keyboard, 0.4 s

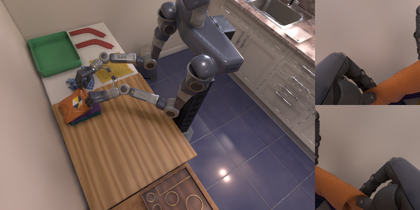R -383 1006 759, -34 78 -53, -62 -61 -50, 2, tips 19 35 125, 22 52 126, 9 52 127, -12 47 121, -27 49 109. L -316 1005 651, -62 78 -8, 72 61 33, 1, tips 14 -36 125, 22 -52 126, 5 -53 127, -13 -48 122, -28 -49 109. Base. Camera 1945, 8 84 54, 100 -10 0

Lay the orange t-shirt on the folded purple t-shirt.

R> d11 f17 w7 x2 L> d10 f15 w6 x1
